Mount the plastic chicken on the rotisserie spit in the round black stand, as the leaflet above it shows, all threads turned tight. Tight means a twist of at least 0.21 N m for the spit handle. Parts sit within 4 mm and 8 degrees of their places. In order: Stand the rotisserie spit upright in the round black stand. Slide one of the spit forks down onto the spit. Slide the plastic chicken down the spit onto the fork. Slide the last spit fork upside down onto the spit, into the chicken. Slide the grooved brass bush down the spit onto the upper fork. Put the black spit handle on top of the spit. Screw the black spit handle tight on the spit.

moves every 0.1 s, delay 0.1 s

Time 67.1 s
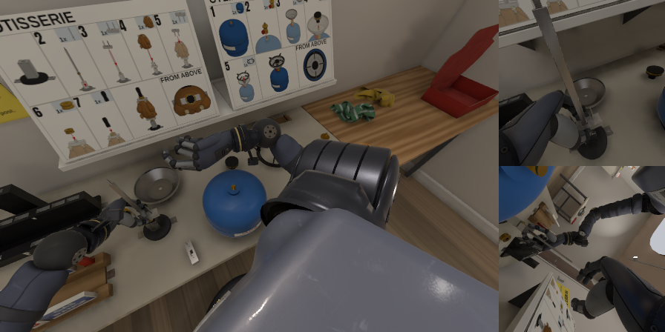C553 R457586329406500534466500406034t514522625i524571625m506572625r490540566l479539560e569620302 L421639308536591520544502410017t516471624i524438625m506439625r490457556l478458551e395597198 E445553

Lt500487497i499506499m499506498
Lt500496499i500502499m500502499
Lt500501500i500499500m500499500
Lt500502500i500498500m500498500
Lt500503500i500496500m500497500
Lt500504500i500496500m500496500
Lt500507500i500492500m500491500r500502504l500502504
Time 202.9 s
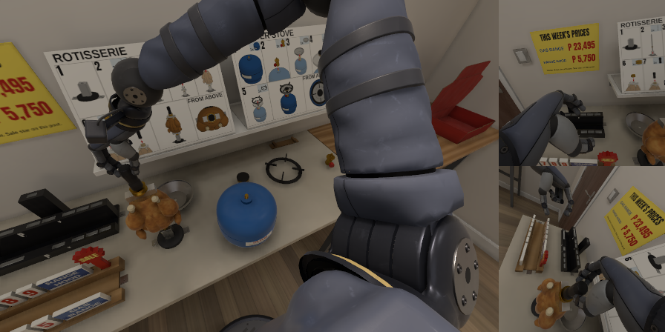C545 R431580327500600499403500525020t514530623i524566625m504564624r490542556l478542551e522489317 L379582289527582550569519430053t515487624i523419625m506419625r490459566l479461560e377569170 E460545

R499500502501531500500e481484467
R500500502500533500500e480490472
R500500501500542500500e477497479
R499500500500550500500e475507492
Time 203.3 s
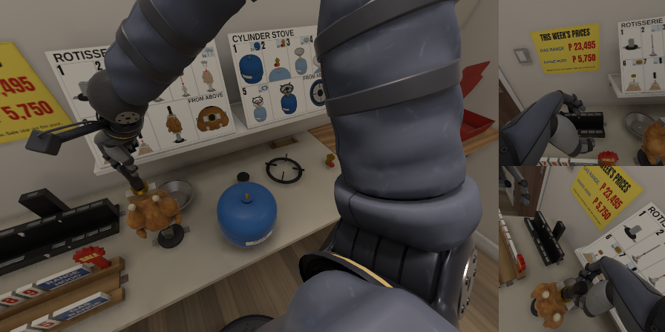C545 R431580328500600499427500568020t513530623i524566625m504564624r490542556l478542551e513485305 L379581289527582550569519430053t515487624i523419625m506419625r490459566l479461560e377569170 E460545

R498500500501554500500e471516506
R499500500500555499500e468525515
R500500501500555500500e467533521
R501500500500555500500e467540524
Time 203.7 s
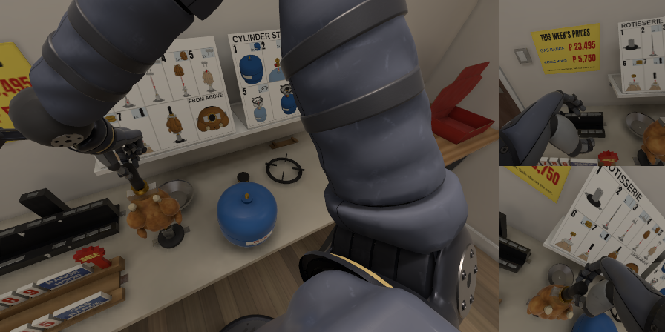C545 R431580328499600500497500600020t513530623i524566625m504564624r490542556l478542551e501494311 L380582289527582550569520430053t515487624i523419625m506419625r490459566l479461560e377569170 E460545

R501500499499555499500e467546524
R500500499499555499500t507540480i497477491r500501499e470551523
R500500499499555500500e473554521
R502500499499554500500
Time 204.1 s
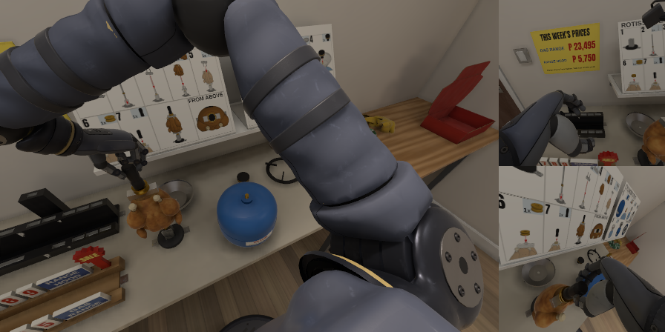C545 R431580328499600501570500571020t513530623i524566625m504564624r490543556l478542551e489515320 L380582289527582550569519430053t515487624i523419625m506419625r490459566l479461560e377569170 E460545

R503500500499548499500e482518494
R501500499500538499500e485503485
R500500499500521500500
hold
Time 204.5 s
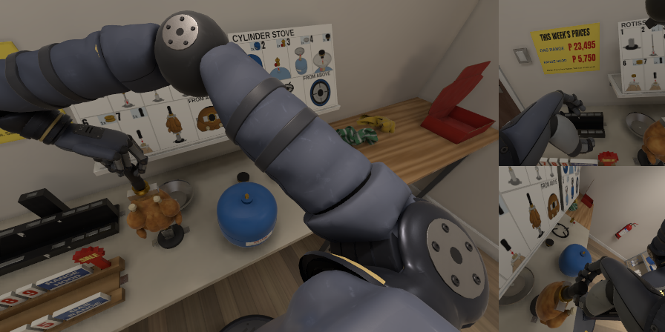C545 R431580327500600501599500515020t513530623i525566625m504564624r490543556l478542551e483519317 L380582289527582550569520430053t515487624i523419625m506419625r490459566l479461560e377569170 E460545

hold
R501500500500500500500t508540479i496477490
hold
hold
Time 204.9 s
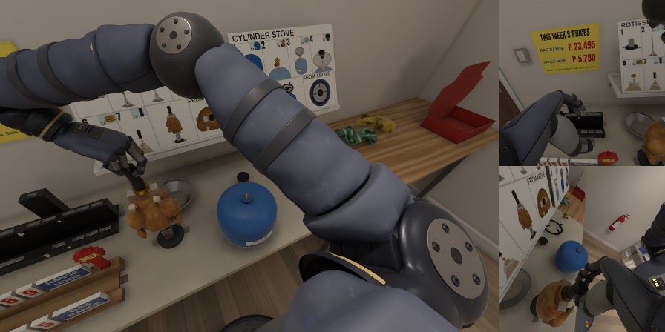C545 R431580327500600500599500513020t514530623i525565625m504564624r490543556l478542551e483519317 L380581289527582550569519430053t515487624i523419625m506419625r490459566l479461560e377569170 E460545

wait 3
R501500500
hold
hold
Rt506530488i496483494m501486494
Rt502509498i499495499m501496499
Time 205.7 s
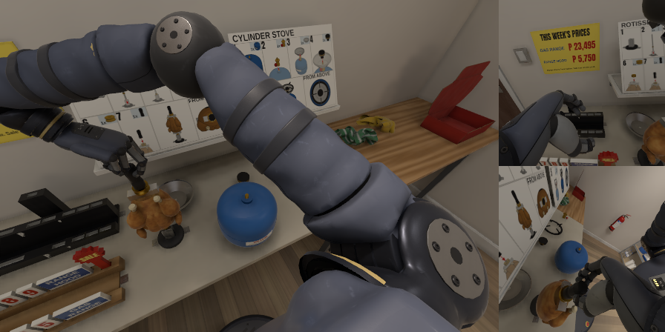C545 R431580327500600500599500513020t514530623i525566625m504564624r490543556l478542551e483519317 L380581289527582550569519430053t515487624i523419625m506419625r490459566l479461560e377569170 E460545

Rt500499500i500501500m500501500
Rt499498500i501502500m499502500
hold
hold
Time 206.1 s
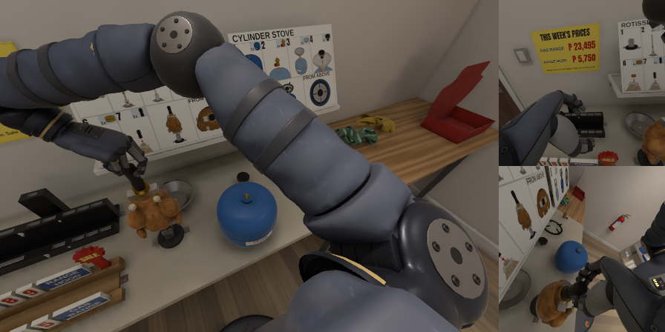C545 R431580327500600500599500513025t514527624i525568625m504566625r490543556l478542551e483519317 L380581289527582550569519430053t515487624i523419625m506419625r490459566l479461560e377569170 E460545

R500500501500496500500t500493500i500506500m500506500r500499501l500499501
R501500501500483500500t501492500m501507500r500499502l500498504e505499506
R501500500500468500500t501494500i499504500r500498506l500499503e511503515
R500500500500456500500t501499500i499500500m502502500r500499504l501499506
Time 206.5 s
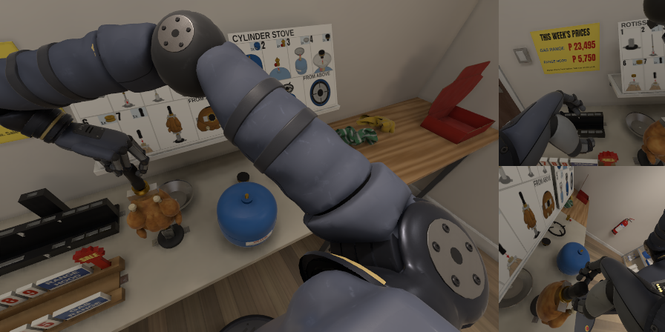C545 R432580328500600500595500530037t514521624i525573625m505572625r490542557l478540553e485520321 L380582289527582550569519430053t515487624i523419625m506419625r490459566l479461560e377569170 E460545

R500499501500450500500r500499506e521483510
R500498501500447500500r500499505l501499504
R501499500500447500500r500499503l500500502e531483515
R500500500500447500500r500500502l500500501
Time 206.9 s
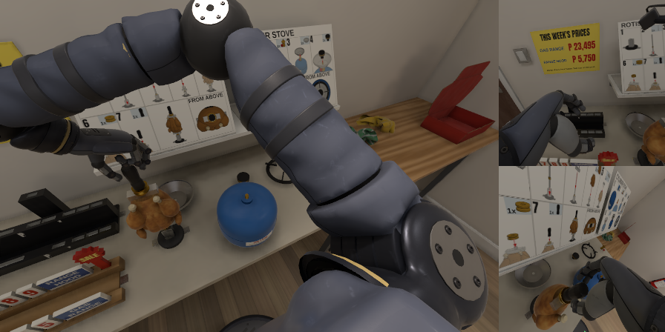C545 R431580328500600500549500587037t515521624i524573625m506573625r490540565l479539559e496513326 L380582289527582550569520430053t515487624i523419625m506419625r490459566l479461560e377569170 E460545

R500500500500446500500
R500500500499446500500
R500500500499447500500
R500500500500447501500
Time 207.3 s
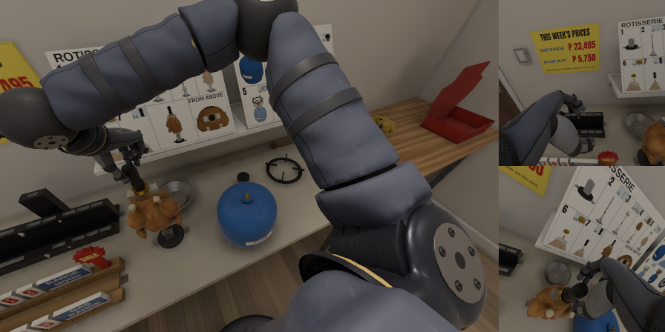C545 R431580328500600500471500596037t515521624i524572625m506573625r490541566l479539559e513514336 L380582289527582550569519430053t515487624i523419625m506419625r490459566l479461560e377569170 E460545

R500500500500447501500t500504500i500496500m500496500e543518524
R500501501500449500500
R500500501499451500500t500502500i500499500m500500501
R500501500499456500500t501514497i499494499m500495499r500500498l500500499e522523513
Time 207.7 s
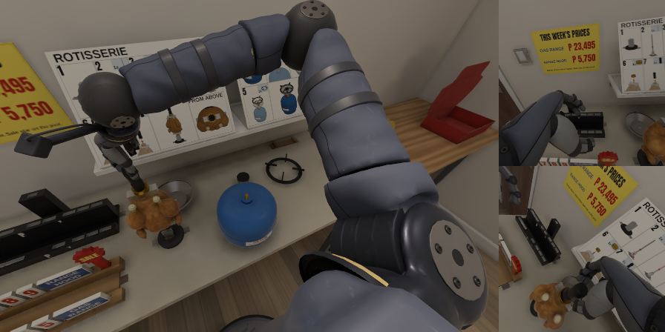C545 R431580328500600500412500548031t515524624i524569625m506570625r490541566l479539559e529523345 L379582289527582550569520430053t515487624i523419625m506419625r490459566l479461560e377569170 E460545

R499500501499462501500t502525492i499488497m500489496r500500497l500500497
R499500501499476501500t502525492i499488497m499488496l501500497
R499500500500491500500t501516496i499491498m500491498r500500497
Rt499507499i499496499m500496499r500500497l501501498
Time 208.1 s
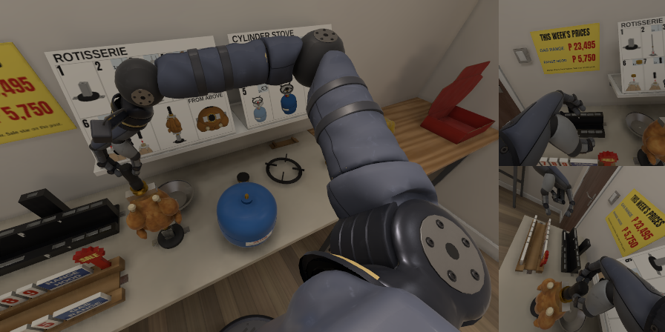C545 R431580328499600500400499504022t516530623i524567625m506568624r490540563l479539557e533529348 L380582289527582550569519430053t515487624i523419625m506419625r490459566l479461560e377569170 E460545

R500500499500500500500t499506499m500497499l500500498
R500500500t501520493i499490497m500491496r500500497l500500498
Rt503535484i498483494m499483492l500500498
Rt504540480i498480493m499481491r500501498l500501498
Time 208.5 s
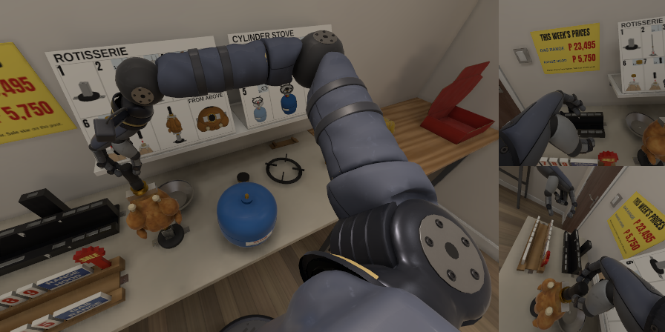C545 R431580328500600500400500504023t516530623i524566625m506567624r490540560l479540554e533529348 L380582289527582550569519430053t515487624i523419625m506419625r490459566l479461560e377569170 E460545

R500500500500502500500i497478492m499479491r500501498l500501498
R500500500500514500500
R500500500500528500500r499501498l500501498e493481492
R500500501500539500500t504539480
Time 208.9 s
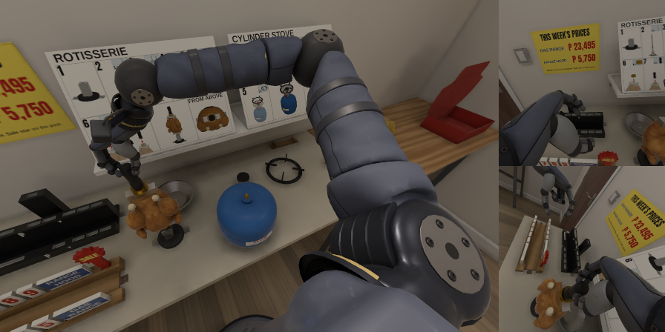C545 R431580328500600500402500518020t516531623i524565625m504567624r491541557l479541552e531525346 L380582289527582550569520430053t515487624i523419625m506419625r490459566l479461560e377569170 E460545

R500500501500545499500
R500500501500548499500e468476482
R500500501500551500500
R500500501500553500500e458482476
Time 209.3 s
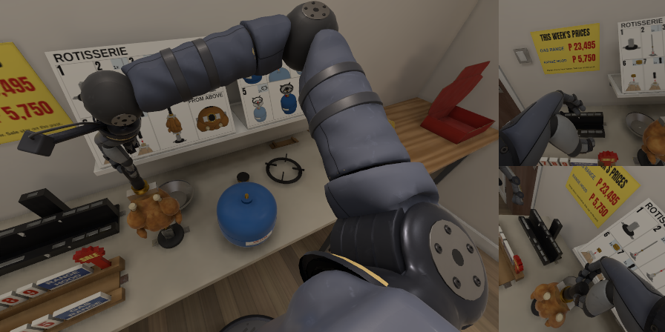C545 R431580328500600499434501575020t514531623i524565625m504567625r490542556l478541551e519516340 L380582289527582550569520430053t515487624i523419625m506419625r490459566l479461560e377569170 E460545

R501500501501553500500
R501500501501552500500e458493474
R501500500500552500500
R502500500500548499500t510539480r500501499
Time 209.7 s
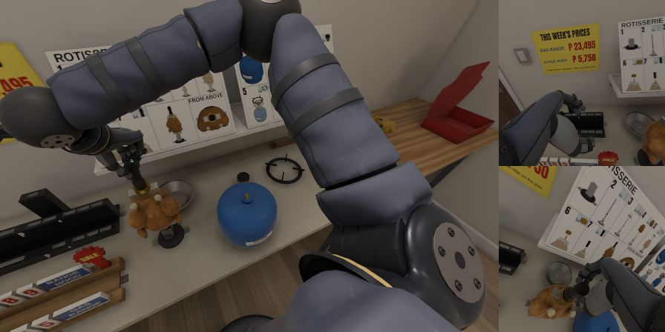C545 R431580328499600500506500600020t511531623i524564624m505567625r490542556l478541551e502513329 L380582289527582550569519430053t515487624i523419625m506419625r490459566l479461560e377569170 E460545

R502500500500541499500
R502500500500526500500
R502500500500511500500
Rt513540480m500478490
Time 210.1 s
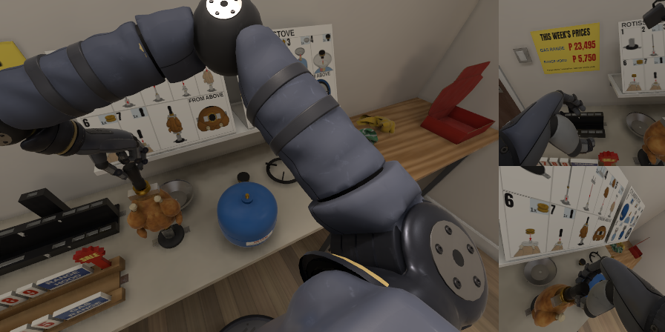C545 R431580328500600500553500585020t510531623i524563624m505567625r490543556l478542551e494515325 L380582289527582550569519430053t515487624i523419625m506419625r490459566l479461560e378569170 E460545

hold
hold
R502500500500505500500e497498497
R502500500500513500500
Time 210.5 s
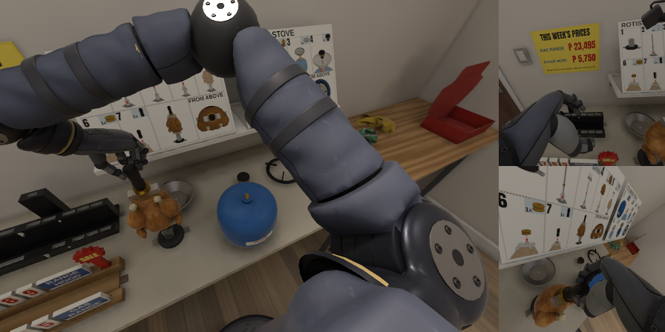C545 R431580328500600500554500584020t511531623i524563624m505567625r490543556l478542551e493515325 L380582289527582550569519430053t515487624i523419625m506419625r490459566l479461560e377569170 E460545

R502500500500518500500t513540479e491501492
R502500500500519500500e491498489
R502500499500513500500
R502500499t514540479
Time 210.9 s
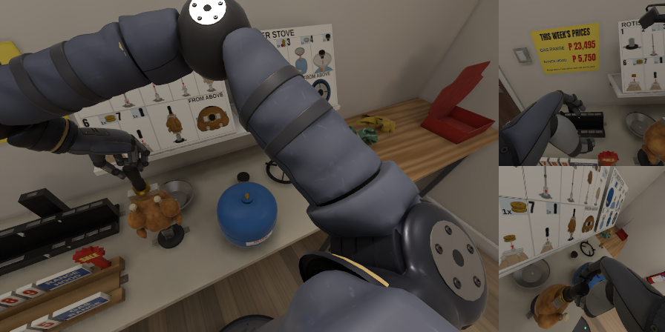C545 R431580328500600500573500568020t511531623i524563624m505567625r490543556l478542551e490515321 L380582289527582550569519430053t515487624i523419625m506419625r490459566l479461560e378569170 E460545

R502500500500501500500
hold
R502500499500501500500t515541478
R502500499500504500500
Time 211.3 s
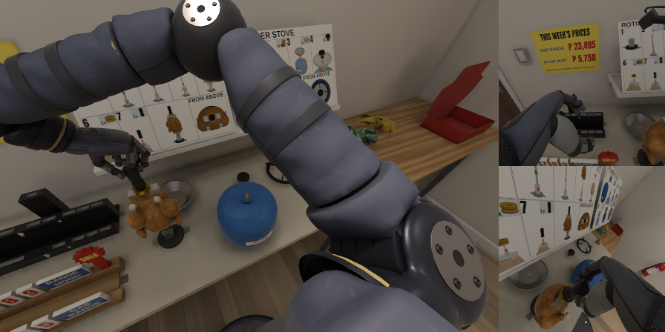C545 R431580328500600500574500567020t511531623i524563624m505567625r490543556l478542551e489515321 L380582289527582550569519430053t515487624i523419625m506419625r490459566l479461560e377569170 E460545

R502500499500508500500e497508503
R502500500500511500500e496514506
R501500500500512500500e496516506
R501500500500509500500
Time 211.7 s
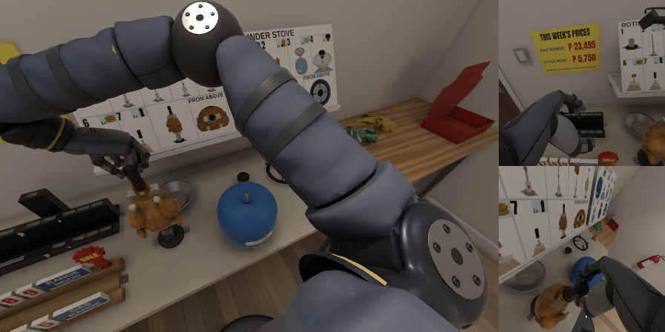C545 R431580328500600500582500557020t512531623i524564625m505567625r490543556l478542551e488520323 L380582289527582550569519430053t515487624i523419625m506419625r490459566l479461560e378569170 E460545

R502500499
Rt515541478i496479492
hold
hold
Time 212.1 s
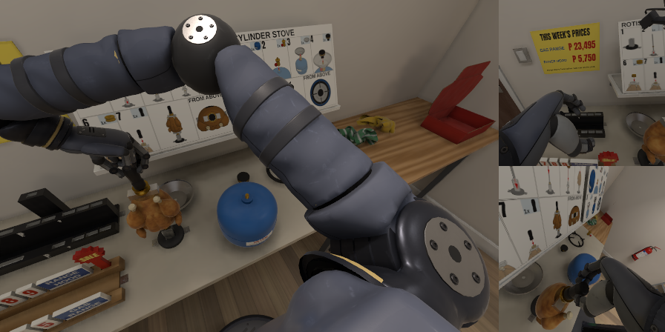C545 R431580328500600500585500553020t513531623i525564625m505567625r490543556l478542551e487521323 L380582289527582550569519430053t515487624i523419625m506419625r490459566l479461560e378569170 E460545

R502500499500506500500
R502500499500513500500t516541478i496479491e495498494
R501500499500518500500e493496490
R501500499500519500500e493496490
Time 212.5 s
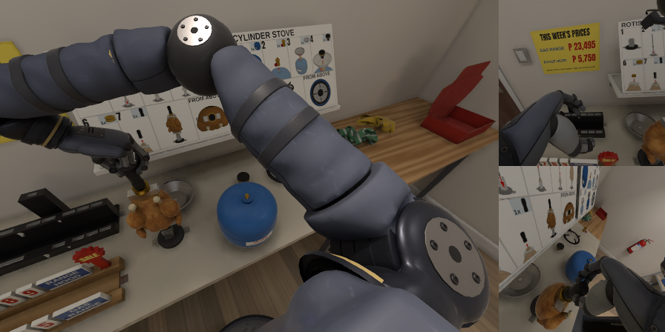C545 R431580328500600501592500539020t515530623i525564625m505566625r490543556l478542551e485520320 L380582289527582550569519430053t515487624i523419625m506419625r490459566l479461560e377569170 E460545

R501500499500514500500
Rt514541477i494477490
hold
hold
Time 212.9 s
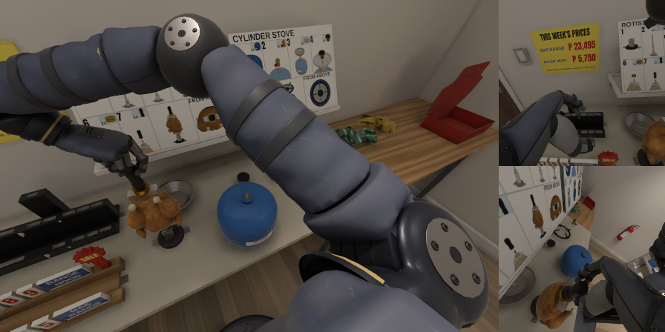C545 R431580328500600501596500528020t514530623i525564625m505566625r490543556l478542551e484520319 L380582289527582550569519430053t515487624i523419625m506419625r490459566l479461560e378569170 E460545

R502500499499506500500e499498497
R502500499499511500500
R502500499500512500500e497498494
R502500499500511500500e496495491
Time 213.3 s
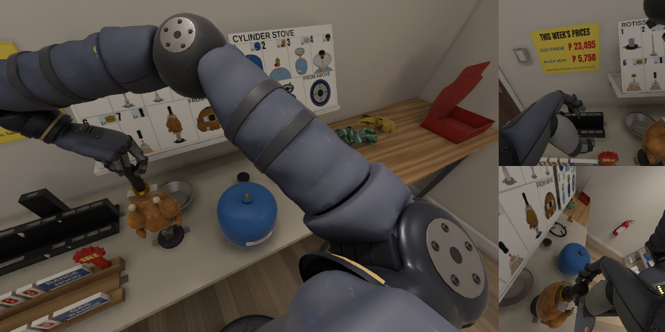C545 R431580328500600500599500517020t513530623i524564625m504566625r490543556l478542551e483519317 L380582289527582550569519430053t515487624i523419625m506419625r490459566l479461560e378569170 E460545

R502500498500508500500
Rt517541477i496478491
hold
hold
R502501498499508500500e496493489
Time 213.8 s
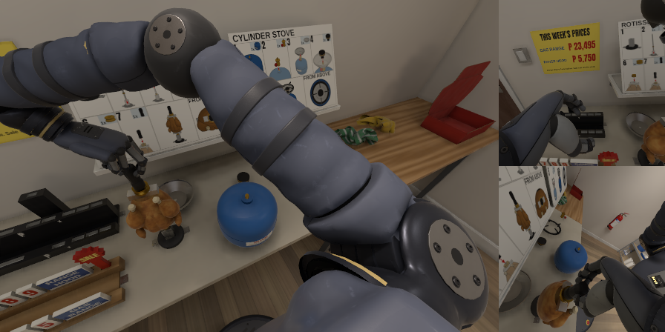C545 R431580328500600501599500511020t513530623i524564625m505566625r490543556l478542551e482518315 L380582289527582550569519430053t515487624i523419625m506419625r490459566l479461560e378569170 E460545

R502500498499513500500e493489481
R502500498500510500500
R502500498500505500500
R502500499
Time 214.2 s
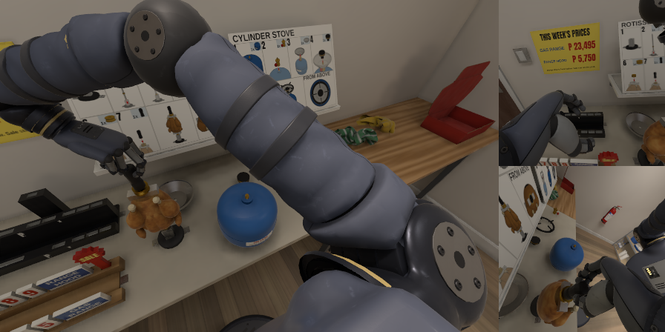C545 R431580328500600501600500499020t514530623i525564625m505566625r490543556l478542551e480516311 L380582289527582550569519430053t515487624i523419625m506419625r490459566l479461560e378569170 E460545

hold
R502500498500499500500
R502500499500488500500e504497503
R502500499499475500500e509497510
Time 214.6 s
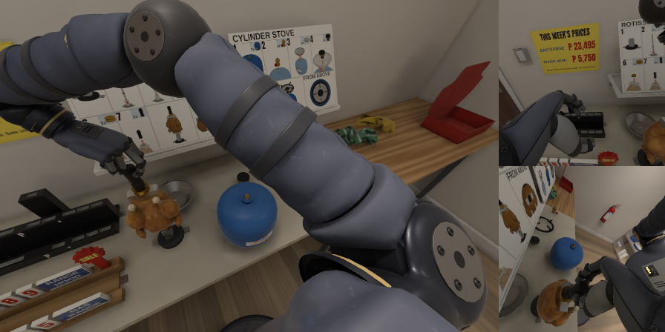C545 R431580327500600501600500502020t515530623i525564625m505566625r490543556l478542551e481515311 L380582289527582550569519430053t515487624i523419625m506419625r490459566l479461560e378569170 E460545

R502500499499469500500e513499516
R502500500500470500500t510532486i496482493m501486494e514501519
R501500501500481500500t500512497i499493498m501496498
R501500501500493500500t493499500i501500500m500503501
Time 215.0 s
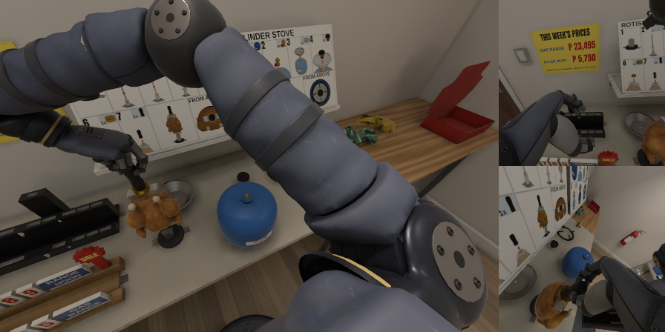C545 R431580327500600500590500543019t524530623i523566625m505563624r490543556l478542551e485515317 L380582289527582550569520430053t515487624i523419625m506419625r490459566l479461560e377569170 E460545

R500500501t493498500i501501500m500505501
Rt494497500i500502500m499505501
Rt497497500i500503500m500505500
Rt497492500i500506500m500508500r500500503l500499504
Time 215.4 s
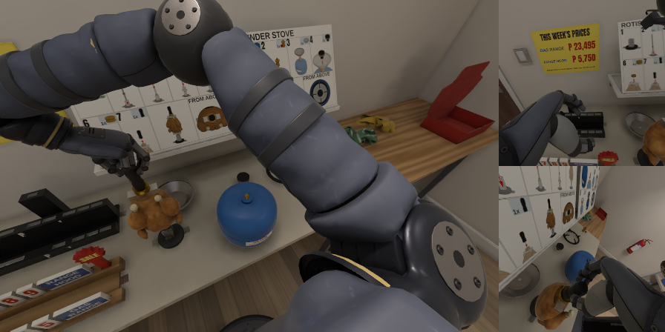C545 R431580328500600501589499545027t518527624i524568625m504568625r490543556l478542551e485515317 L380582289527582550569519430053t515487624i523419625m506419625r490459566l479461560e377569170 E460545

Rt498493500i500504500m501504500r500499503l500499503
Rt498496500m502502500r500498507l501498506
Ri499500500r500499503l500500503
Rr500500502l500500503
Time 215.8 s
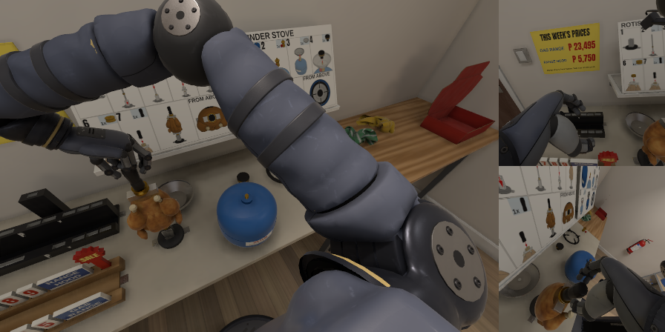C545 R431580328500600500589499545038t515520624i524573626m506573625r490541561l478540556e485515317 L380582289527582550569519430053t515487624i523419625m506419625r490459566l479461560e377569170 E460545

Rr500500502l500500502
hold
Rr500500502
Rr500500502l501500501
R500499500t500498501i500503500m500502500r500500502
R500493500e502503504
